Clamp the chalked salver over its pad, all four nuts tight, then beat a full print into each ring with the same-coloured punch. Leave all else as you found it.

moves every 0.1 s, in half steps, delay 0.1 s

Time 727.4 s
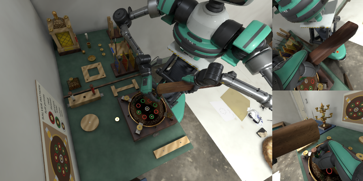C560 R546663334568566467457499410000t521539624i522559623m503535607r490538559l479538555e490631450 L582655338505596471510471405000t517447619i521438624m504445623r488445620l472434609e657607301

L495294484e476440490
R499506504 L501406498
hold
L501498498
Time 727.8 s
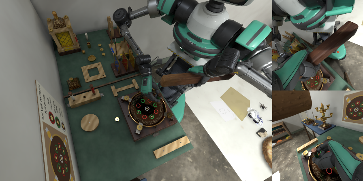C560 R546663334568566467457500410000t521539624i522559623m503535607r490538559l479538555e490630450 L582630336503595470510470405000t517447619i521438624m504445623r488445620l472434609e654600300

L500520500
R499508502 L500642513
L505730523e531566514
R500506500 L506564508e513516504
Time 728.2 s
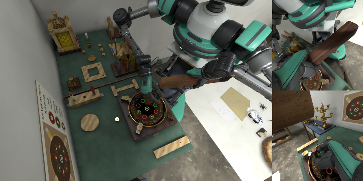C560 R546663334568566467457499410000t521539624i522559623m503535607r490538559l479538555e490630450 L581641336504596471511470405000t517447619i521438624m504445623r488445620l472434609e656603300

L497328484e478448491
L495294484e474438490
L501404498
hold
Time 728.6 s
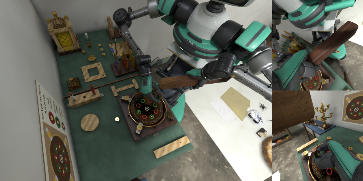C560 R546663334568566467457500410000t521539624i522559623m503535607r490538559l479538555e490630450 L582635335503596471510470405000t517447619i521438624m504445623r488445620l472434609e655600300

hold
hold
hold
L500642513
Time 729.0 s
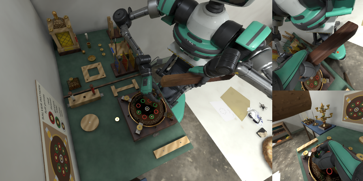C560 R546663334568566467457500410000t521539624i522559623m503535607r490538559l479538555e490631450 L582631335504596471510470405000t517447619i521438624m504445623r488445620l472434609e654600300

L505740523e531572516
L507578511e513520506
L497328491e478446491
L493294517e461438485
